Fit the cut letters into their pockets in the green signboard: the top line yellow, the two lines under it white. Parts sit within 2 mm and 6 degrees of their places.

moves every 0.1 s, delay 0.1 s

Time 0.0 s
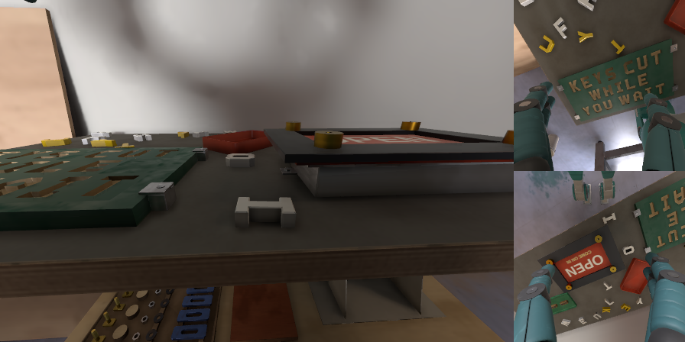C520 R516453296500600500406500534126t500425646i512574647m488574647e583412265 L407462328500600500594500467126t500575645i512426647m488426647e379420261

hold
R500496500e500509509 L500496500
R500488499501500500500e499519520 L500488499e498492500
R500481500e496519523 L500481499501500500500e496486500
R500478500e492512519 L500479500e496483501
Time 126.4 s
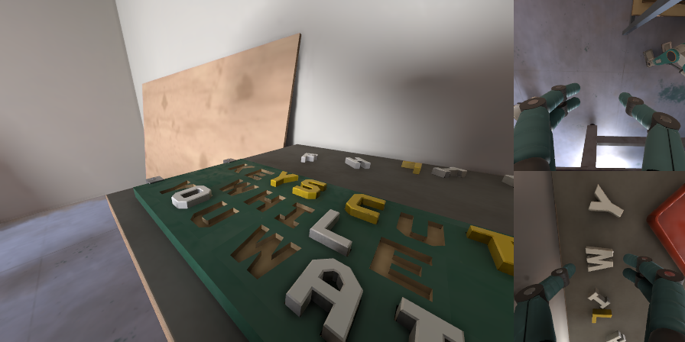C520 R619521315500600499439499421069t500456646i512542647m488542646e624463240 L364495319500600500569500428056t500537645i512465647m488464646e373425246

R500514499500500500500t500505500i500495500m500495500
R499510500t500505500i500495500m500495500
R500507500t500505500i500495500m500495500
R500504500t500505500i500495500m500495500
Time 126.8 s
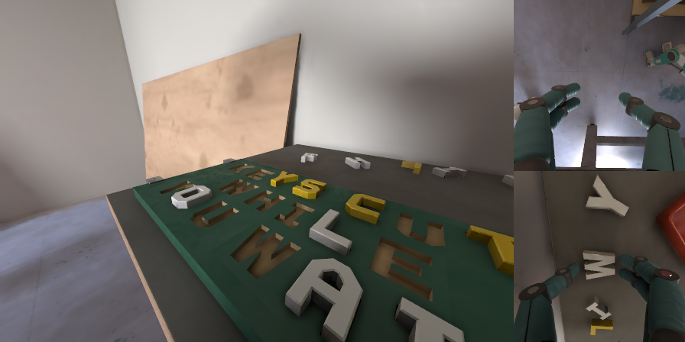C520 R618527315500600500439500421056t500463646i512536647m488536646e624466240 L364495319500600500569500428056t500537645i512465647m488464646e373425246

Rt500505500i500495500m500495500
Rt500505500i500495500m500495500
R500500500t500505500i500494500m500495500
Rt500501500i500499500m500499500
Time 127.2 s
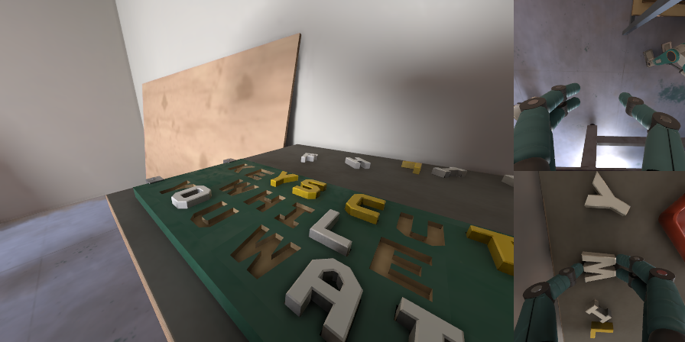C520 R618528315500600500439500421045t500469646i512530647m488531647e624466240 L364495319500600500569500428056t500537645i512465647m488464646e373425246

Rt500505499i500496499m500497500
Rt500511497i500493498m500493498
R500498500t500515496i500489497m500490498
R499487500
R497475500m500490498
R486470499i500489498
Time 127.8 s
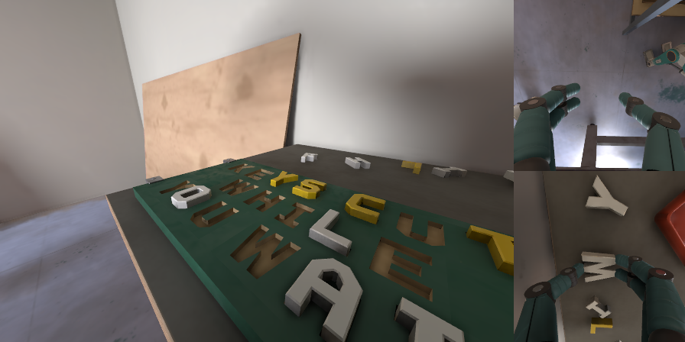C520 R618525315500600500439500421042t500470645i512529647m488529646e624465240 L364495319500600500569500428056t500537645i512465647m488464646e373425246

R473471498
R455478498500501500500e495488508
R440486498500502500500e492491513
R433493497500502500500e489497518
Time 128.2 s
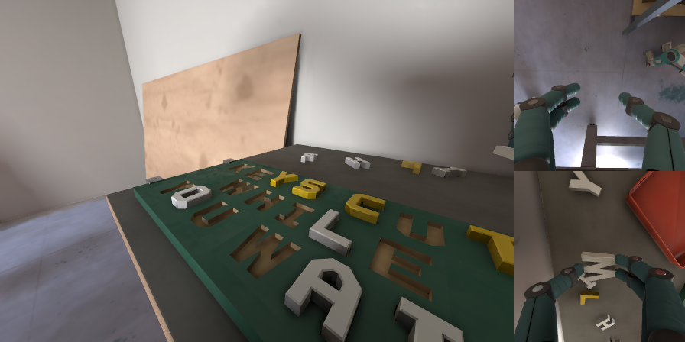C520 R603514314500600500438500422042t500470645i512529647m488529646e623460241 L364495319500600500569500428056t500537645i512465647m488464646e373425246

R431498496500502500500e487500520
R430500496500502501500e483500524
R430501496499502501500
R430500497499503501500
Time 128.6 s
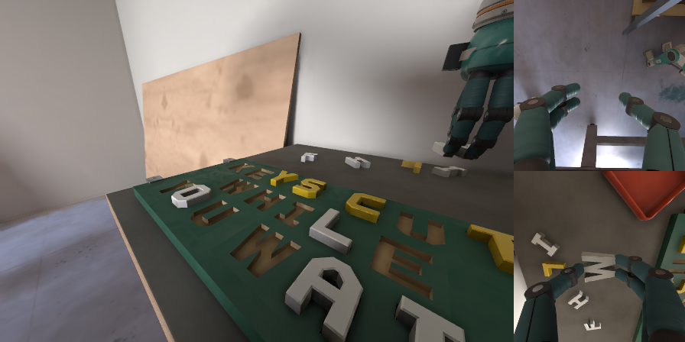C520 R573512313500600501436501423042t500470645i512529647m488529646e618459250 L364495319500600500569500428056t500537645i512465647m488464646e373425246

R430500497
R430499497500502500500e465500532
R431500496500502500500e459496532
R430500496500502501500
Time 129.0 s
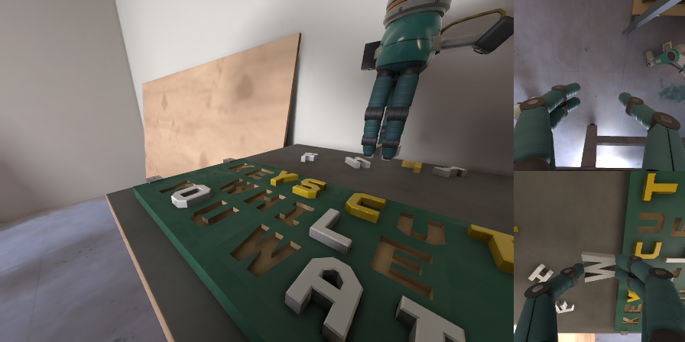C520 R547512312501600500433500425042t500470645i512529647m488529646e604460264 L364495319500600500569500428056t500537645i512465647m488464646e373425246

R430500497500502501500
R430502497500502501500
R432504496500502501500
R438508497500502501500
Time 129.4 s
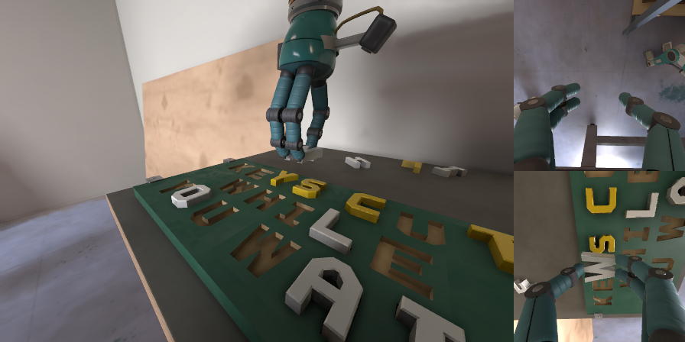C520 R512513311500600499431500428042t500470645i512529647m488529646e583460277 L364495319500600500569500428056t500537645i512465647m488464646e373425246

R447511497e455501510
R465511498501501500500e470502505
R483509499
R494506500
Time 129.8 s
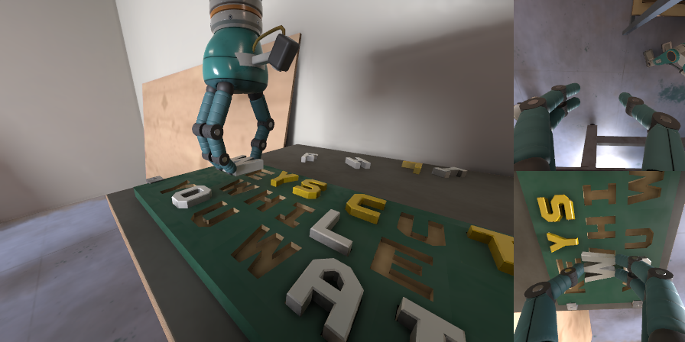C520 R494517310501600500430500429042t500470645i512529647m488529646e564461283 L364495319500600500569500428056t500537645i512465647m488464646e373425246

R499502500500500501500
hold
hold
R500500500
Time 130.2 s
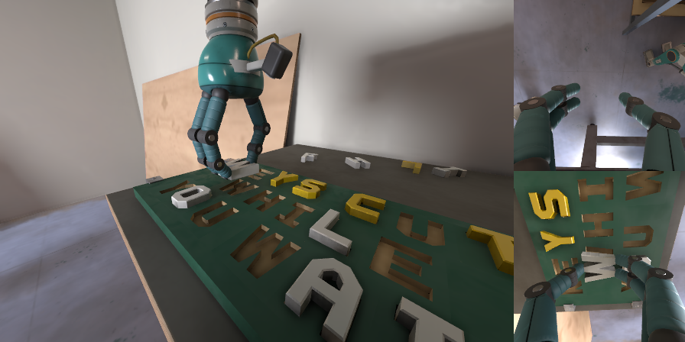C520 R492519310500600500429500429042t500470645i512529647m488529646e563462283 L364495319500600500569500428056t500537645i512465647m488464646e373425246

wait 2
R500503500
R500507499499500500500
R500509499
R500508499
R500507500
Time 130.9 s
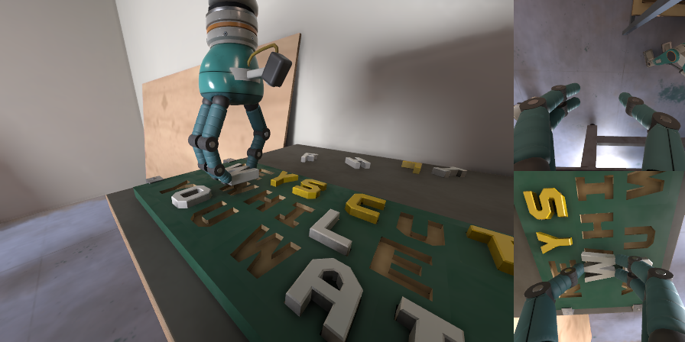C520 R492521310500600499429499429042t500470645i512529647m488529646e563464283 L364495319500600500569500428056t500537645i512465647m488464646e373425246

R500507500
R500507500
R500506500
R500504500
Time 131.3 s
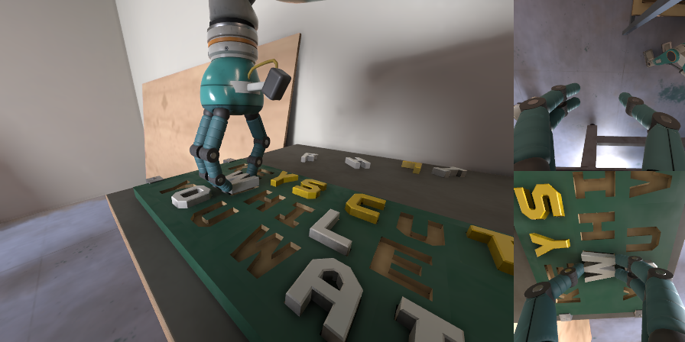C520 R492524310500600499429499429042t500470645i512529647m488529646e563466283 L364495319500600500569500428056t500537645i512465647m488464646e373425246

R500503500
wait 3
R500501500t500507499i500494499m500495499
R500500500t500499500i500499500m500499500
R500498500t500498500i500502500m500502500
R500497500t500497500i500503500m500503500
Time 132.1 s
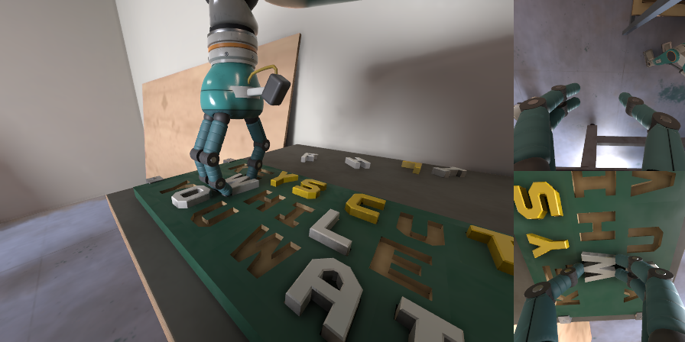C520 R492525310500600499429500429043t500470646i512530647m488530647e563466283 L364495319500600500569500428056t500537645i512465647m488464646e373425246

R500495500t500497500i500504500m500504500
R500494500
R500493500t500498500i500503500
R500494500
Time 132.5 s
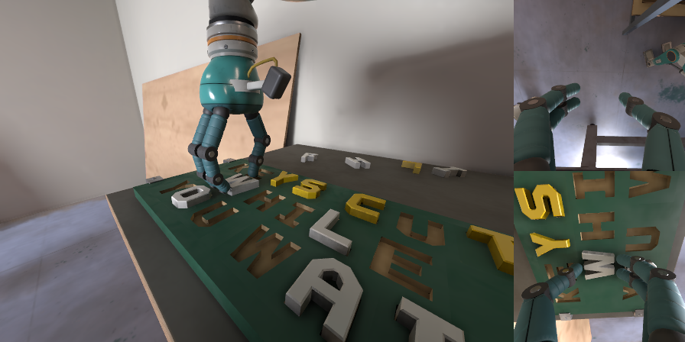C520 R492524310500600499429499429049t500466646i512533647m488533647e563465283 L364495319500600500569500428056t500537645i512465647m488464646e373425246

Rt500499500i500501500
hold
hold
R500499500t500509500i500491500m500492500
Rt500512500i500488500m500488500
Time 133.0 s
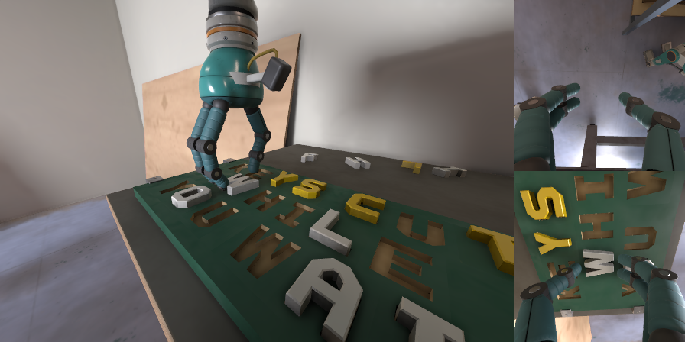C520 R492522310500600499429499429052t500465646i512534647m488534647e563464283 L364495319500600500569500428056t500537645i512465647m488464646e373425246

R500498500t500512500i500487500m500488500
Rt500511500i500488500m500488500
Rt500507498i500494498m500495499
Rt500503500i500497500m500497500
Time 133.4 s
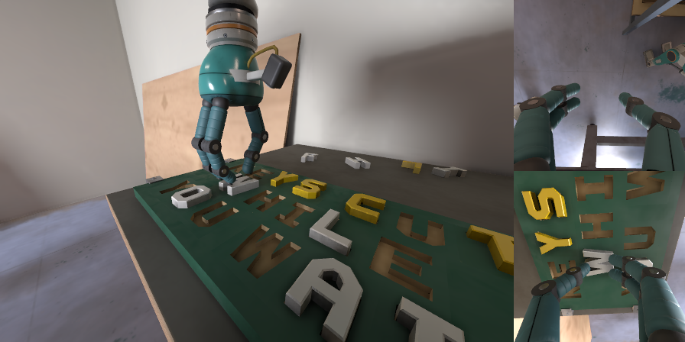C520 R492521310500600499429499429024t500479646i512520647m488520647e563464283 L364495319500600500569500428056t500537645i512465647m488464646e373425246

R501500500t500504499i500496499m500497499
Rt500512496i500490497m500490497
R500500500501500499500t500501500i500499500m500499500
Rt500507498i500495499m500494499
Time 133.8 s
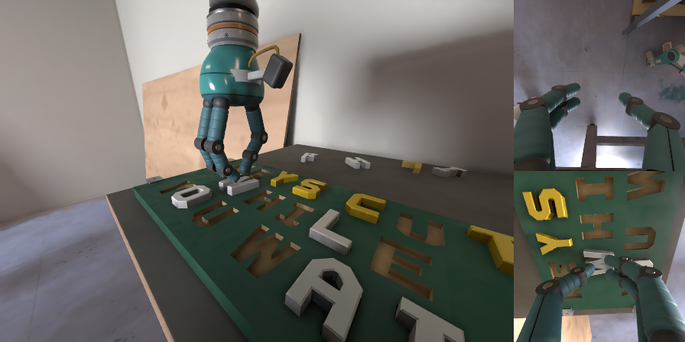C520 R492521310500600499429500429009t500488643i512513645m488514645e563464283 L364495319500600500569500428056t500537645i512465647m488464646e373425246

Rt500494503i500504502m500503502
R501501501
hold
R500502500
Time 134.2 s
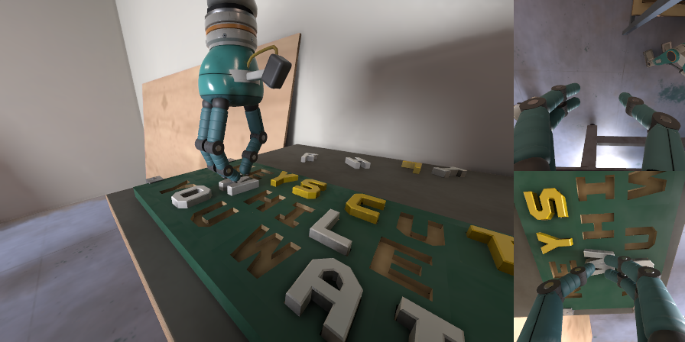C520 R492521310501600500429501429015t500484645i512515646m488515646e562464283 L364495319500600500569500428056t500537645i512465647m488464646e373425246

R500503500
R500504500
R500507500
R500511500
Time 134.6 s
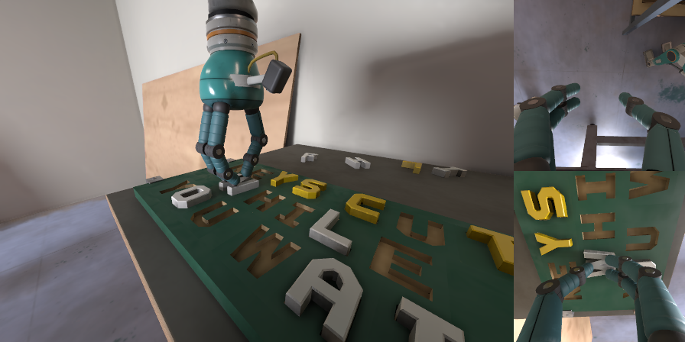C520 R492522310501600500429501429017t500483646i512516647m488516647e563464283 L364495319500600500569500428056t500537645i512465647m488464646e373425246

R500511499
R500512500
R500507500
R500503500
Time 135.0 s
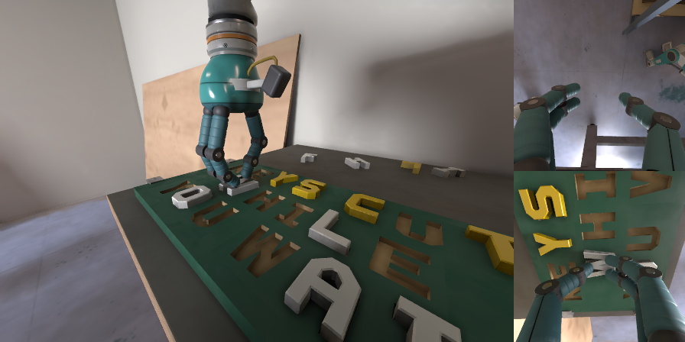C520 R491524311501600501431501428016t500483645i512516646m488516646e562466285 L362496316500600500571500429056t500537645i512465647m488464646e373426244

R500502500
hold
hold
hold
R500492500t500495500i500505500m500505500e500492500
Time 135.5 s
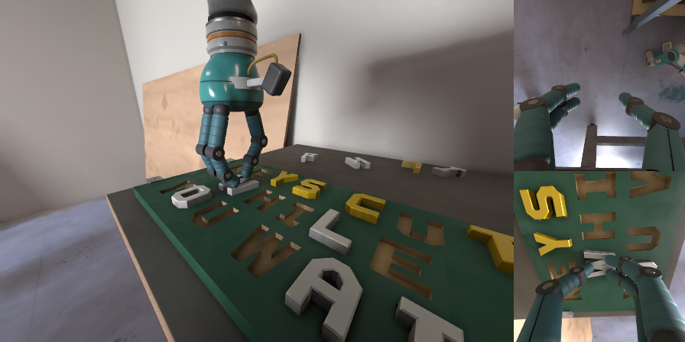C520 R492523310501600500429501429016t500483645i512516646m488516646e562465283 L364495319500600500569500428056t500537645i512465647m488464646e373425246

R503483501t500485500i500515500m500516500
R512479507500504500500t500479500i500521500m500522500
R523481513500508500500
R538487522500512501500m500510500
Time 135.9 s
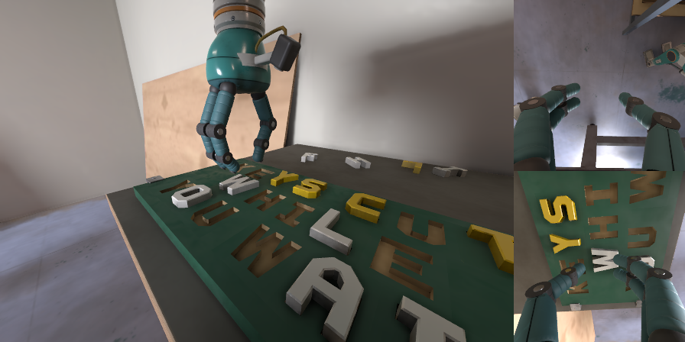C520 R496516312501600500427501432048t500467646i512531647m488532647e564461283 L364495319500600500569500428056t500537645i512465647m488464646e373425246

R550494529500516500500
R558499533499519500500
R560500534500520500500e530498491
R560501534500520500500e526498491
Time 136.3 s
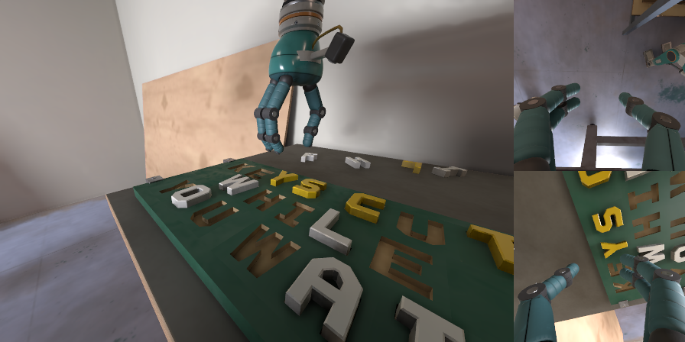C520 R518513324500600499412500452060t500461646i512537647m488538647e577460280 L364495319500600500569500428056t500537645i512465647m488464646e373425246

R559501534500520500500e519498493
R560503534500519500500
R559505534500519500500
R553509530500517499500
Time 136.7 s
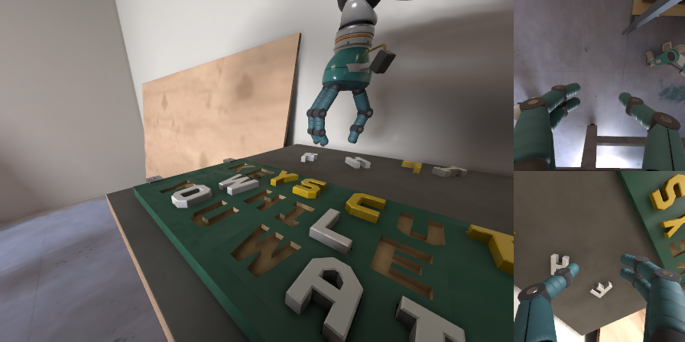C520 R545514339499600500402499480060t500461646i512538647m488538647e586460276 L364495319500600500569500428056t500537645i512465647m488464646e373425246

R543511525500515499500
R528511517500510499500
R515509509501505499500
R505505503
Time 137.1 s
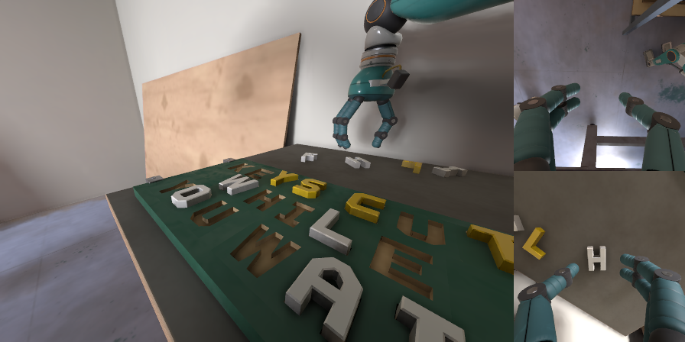C520 R561518348500600499400500499060t500461646i512538647m488538647e585463277 L364495319500600500569500428056t500537645i512465647m488464646e373425246

R501502501
R500500500500500500500
hold
hold
R499505501t500504500i500496500m500496500
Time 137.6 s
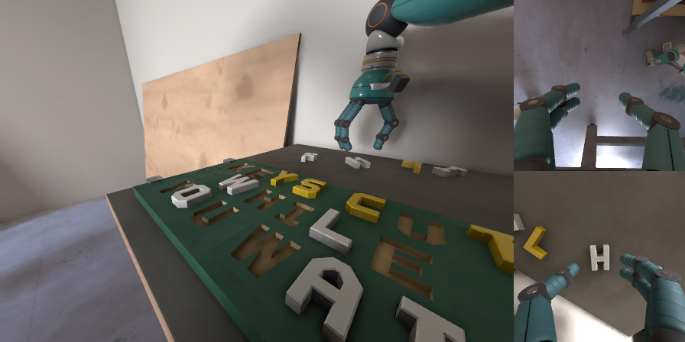C520 R562519348500600500400500500060t500461646i512538647m488538647e585463277 L364495319500600500569500428056t500537645i512465647m488464646e373425246

R499510501t500505500i500495500m500495500
R500515500t500505500i500495500m500495500
R500516500500501500500t500505500i500495500m500495500
R500514500t500505500i500495500m500495500
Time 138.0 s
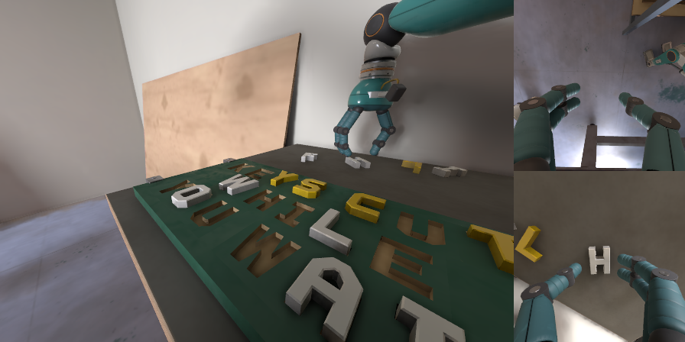C520 R562524348500600500400500500051t500466646i512533647m488534647e585465277 L364495319500600500569500428056t500537645i512465647m488464646e373425246

R499510500t500505500i500495500m500495500
R500507500t500505500i500495500m500495500
R500504500t500505500i500495500m500494500
Rt500506500i500495500m500495500
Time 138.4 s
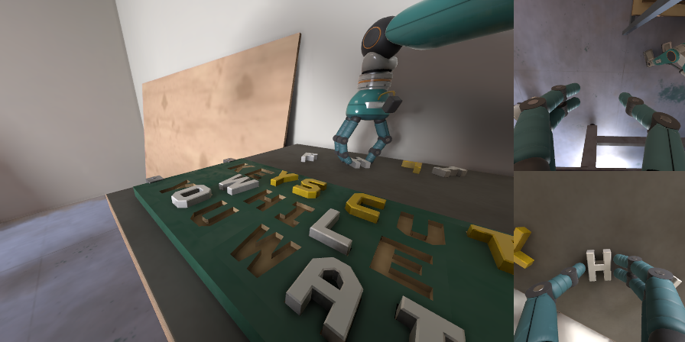C520 R562528348500600500400500500040t500471646i512528647m488528647e584468277 L364495319500600500569500428056t500537645i512465647m488464646e373425246

Rt500506500i500495500m500495500
Rt500505500i500495500m500495500
Rt500501500i500499500m500499500
Rt500506498i500496499m500496499
Rt500511496i500493497m500492497
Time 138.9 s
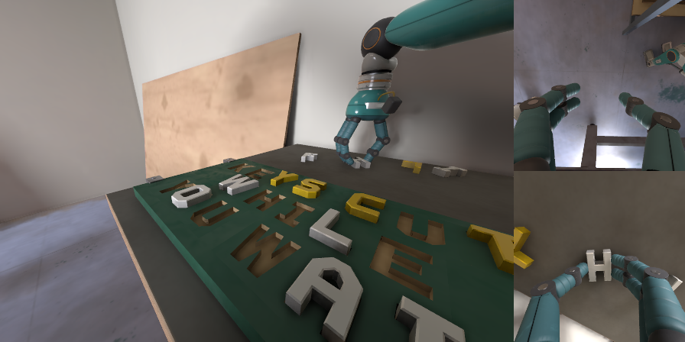C520 R561528348500600500400500500032t500475646i512524647m488524647e584468277 L364495319500600500569500428056t500537645i512465647m488464646e373425246

R500499500t500514495i500490497m500489497
R500488500m500490497
R498477498t500514495i500490497m500489497
R491472492500503500500e506482497
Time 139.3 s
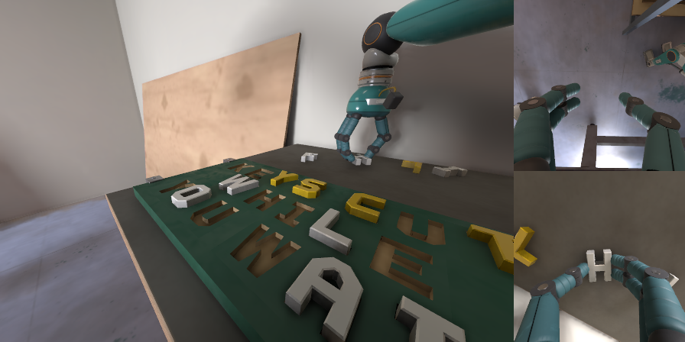C520 R562526348500600500400500500029t500477645i512523646m488523647e584467277 L364495319500600500569500428056t500537645i512465647m488464646e373425246

R481473485500507500500t500513496
R468479474500513500500
R457486464500517500500
R452493459500519500500
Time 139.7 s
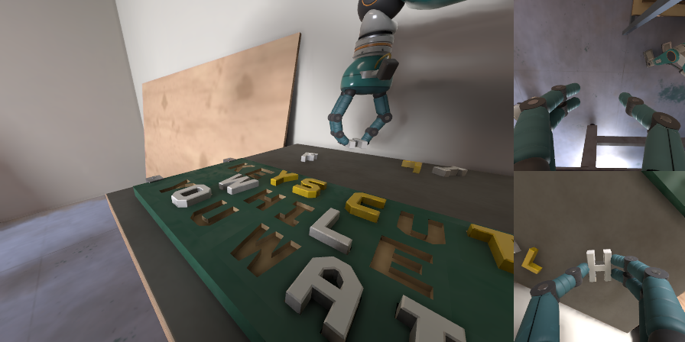C520 R553515342500600500401500511029t500477645i512523646m488523647e588461275 L364495319500600500569500428056t500537645i512465647m488464646e373425246

R449497457500520500500e499495500
R448500456500520500500e493495503
R448500457500520501500e489497505
R448503457499520501500e482499508
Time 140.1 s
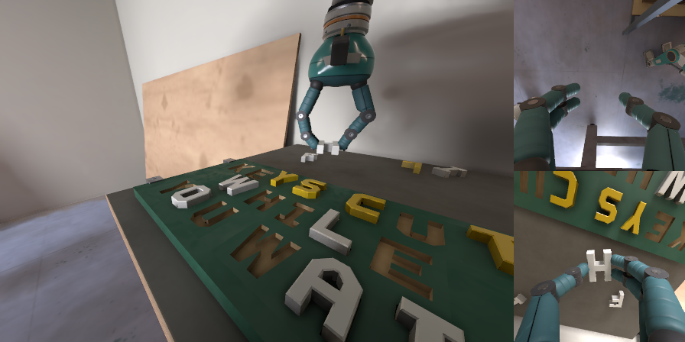C520 R528514322501600501409500542029t500477645i512523646m488523647e588459275 L363495319500600500569500428056t500537645i512465647m488464646e373425246

R449504458499520501500e478498509
R454507462499518500500
R462509469500515500500
R475509480500510501500
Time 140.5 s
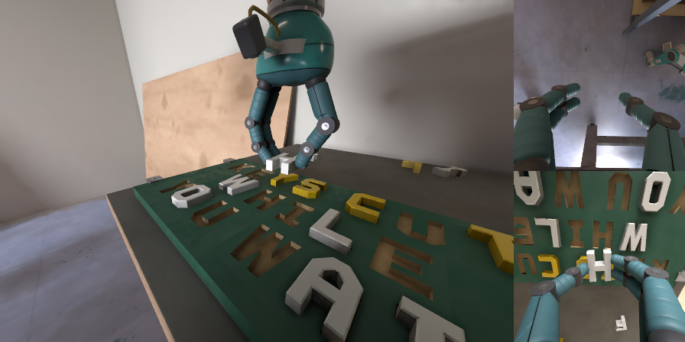C520 R507516305501600500424500565029t500477645i512523646m488523647e580458278 L364495319500600500569500428056t500537645i512465647m488464646e373425246

R488507490500506501500
R496504496
R499502499
hold
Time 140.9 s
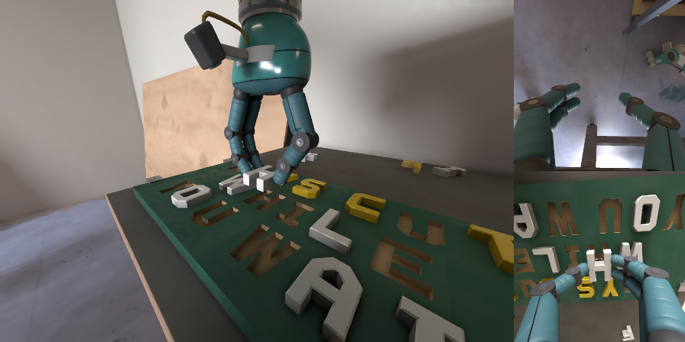C520 R502518301500600501429499571029t500477645i512523646m488523647e575460280 L364495319500600500569500428056t500537645i512465647m488464646e373425246

hold
hold
R500504499
R500508498499501500500
R499509498
